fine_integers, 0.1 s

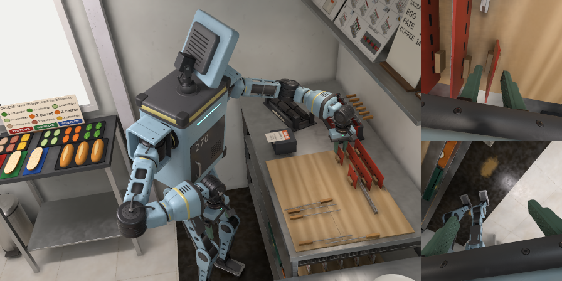R 298 -269 134, 0 0 -100, 0 -100 0, 110. L 529 433 78, -1 1 -100, -77 -64 0, 30. Base. Camera 965 -1051 1337, -51 61 -61, 82 56 -12
29840,-26921,13436,-31398,-16,22,11000,52942,43315,7824,-28440,13291,132,3040,0,0,0

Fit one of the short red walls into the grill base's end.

29839,-26918,13408,-31398,-15,33,11000,52928,43326,7807,-28434,13289,269,40,17,-15,-1
